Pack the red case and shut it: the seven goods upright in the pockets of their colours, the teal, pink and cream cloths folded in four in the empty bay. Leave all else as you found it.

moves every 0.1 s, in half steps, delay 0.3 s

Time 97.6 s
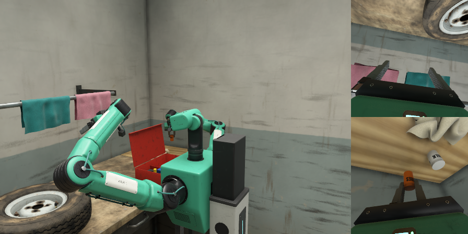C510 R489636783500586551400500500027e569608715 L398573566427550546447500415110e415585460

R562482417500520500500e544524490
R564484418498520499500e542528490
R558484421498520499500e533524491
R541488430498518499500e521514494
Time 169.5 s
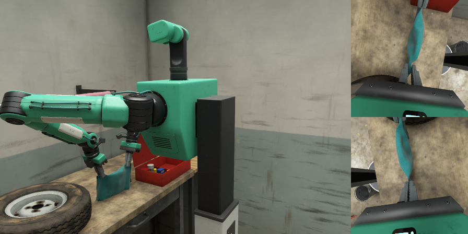C510 R428633608482594471415500553002e496541685 L405633572518594529584500446010e364533482

R529524480e497510500 L529526483502500501497e500546484
R533524478502502504500e503524500 L533526478503500503497e503544484
R534526476502500504500 L533526478502500504497
R533528478502500504500 L533528478502500504500
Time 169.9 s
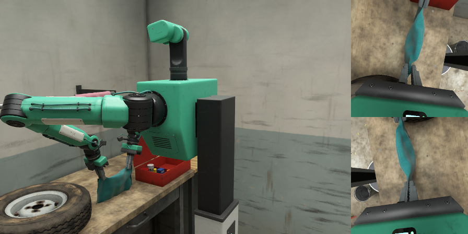C510 R430636608482594471415500553002e496544685 L406636571518594528585500447010e364537482

R531528481503500505500 L532526482503500505500
R531528481503500505500 L531528481503500505500
R532528480503500505500 L530530478502500504500
R528530481 L529532480502500504500
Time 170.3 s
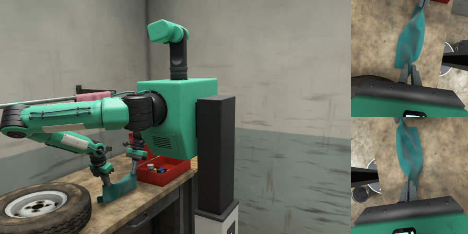C510 R437643602479594473416497554002e497550685 L414643566515594530585503447010e365546480

R527532483503500503500e502534494 L528532481502500504497
R527534483503500505500e503536493 L527534483502500504500
R527534483e506536492 L525536484505500504500
R527534483502500504500e508538493 L527534483505500504500e514548486
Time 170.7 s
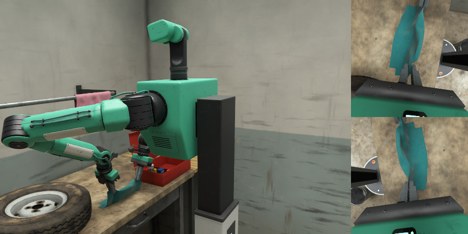C510 R444650599476594475416493554002e499558685 L421650562512594532584507447010e366555478

R527532483503500505500 L528532481502500504500e516556477
R529528480 L529528480502500504500e518552481
R529522480503500503500 L528522481
R524514486 L523514485502500501500
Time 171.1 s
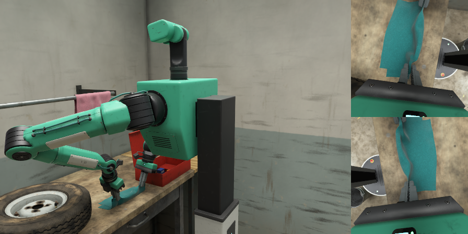C510 R448657596474593476416490553002e501566683 L425657559510593534584510447010e368564476

R518508491500500503500e519524495 L517510488500500503500
R511504493e517516498
Re506506499
hold
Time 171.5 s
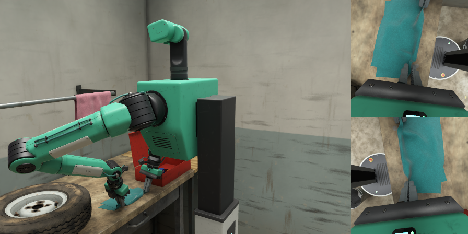C510 R455663592471593478416487553002e503574682 L432663555508593536584513447010e371573473

R500498500
hold
hold
hold
